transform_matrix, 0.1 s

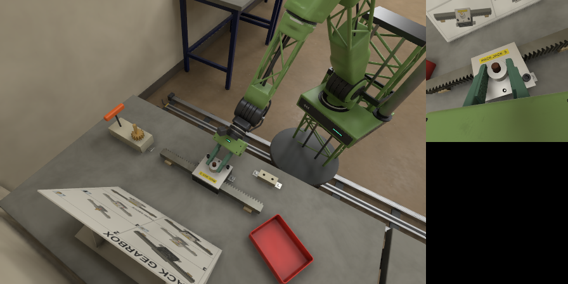R 863 49 62, 79 25 -56, 30 -95 0, 35. Base. Camera 1103 368 763, -35 -48 -81, -84 55 4
matrix: 0.537 0.301 0.788 0.863 0.169 -0.954 0.249 0.049 0.826 0.000 -0.563 0.062; gripper: 0.035
base: 0.000 0.000 0.000

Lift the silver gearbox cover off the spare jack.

matrix: 0.537 0.301 0.788 0.863 0.170 -0.954 0.248 0.049 0.826 0.000 -0.564 0.062; gripper: 0.025
